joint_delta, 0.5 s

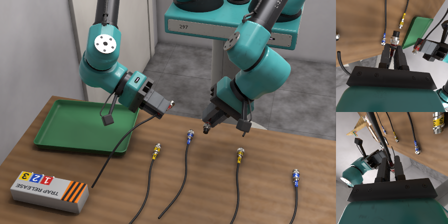R joints -4 62 56 48 64 -2, 787 -39 127, 7 89 -46, -26 -43 -86, 14. L joints -7 55 69 25 48 2, 770 81 114, 14 -63 -76, 14 -75 65, 14. Camera 1674 272 897, -73 -24 -64, -30 95 -2

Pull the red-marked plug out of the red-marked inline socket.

R496449583291419679486 L445563446197502794486
